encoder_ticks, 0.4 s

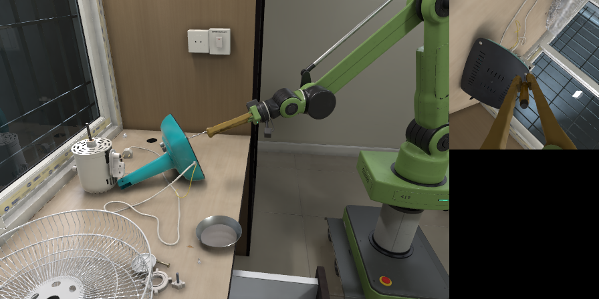R joints 69 19 129 -7 18 48, 347 -807 192, 30 -90 -31, 80 6 60, 10. Torso joints 14. Camera 1252 -644 606, -88 -12 -46, -13 99 0
2831,2261,3514,1964,2255,2593,10,14

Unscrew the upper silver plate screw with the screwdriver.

2828,2261,3514,1951,2253,2836,0,14
